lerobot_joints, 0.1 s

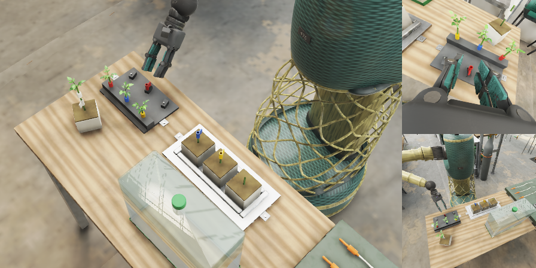R joints 116 68 49 140 34 44 73, 624 -203 99, 68 33 -66, 43 -90 -1, 36. Torso joints 586. Camera 973 752 1248, -26 -48 -84, -87 49 -1
{"j1.pos": 115.6, "j2.pos": 67.7, "j3.pos": 48.6, "j4.pos": 140.2, "j5.pos": 33.5, "j6.pos": 44.2, "j7.pos": 73.4, "grip.pos": 32, "t1.pos": 586.4}

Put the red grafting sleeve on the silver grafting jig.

{"j1.pos": 115.7, "j2.pos": 68.9, "j3.pos": 47.8, "j4.pos": 140.0, "j5.pos": 32.9, "j6.pos": 44.1, "j7.pos": 72.4, "grip.pos": 32, "t1.pos": 586.6}
